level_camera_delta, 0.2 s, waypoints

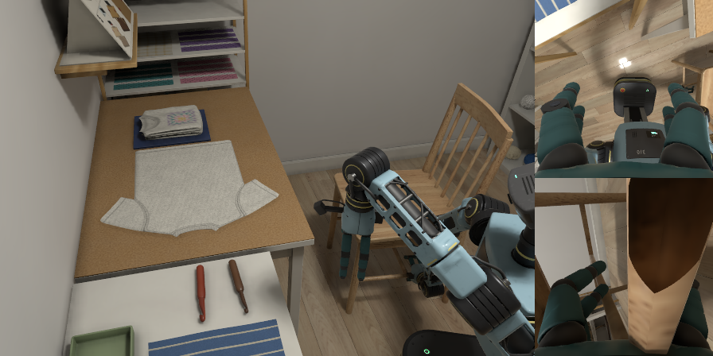R 616 1461 1317, -9 40 91, 3 91 -40, 44, tips 19 -31 131, 19 30 131, -19 31 131, -19 -31 131. L 186 713 682, 0 100 0, 16 0 99, 112, tips 19 66 131, 19 -66 131, -19 -66 131, -19 66 131. Base. Camera 1640, 0 60 80, 100 0 0

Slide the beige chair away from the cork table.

R501501500502501500501t500501500i500500500m500500499r500500500 L500500502500500500500
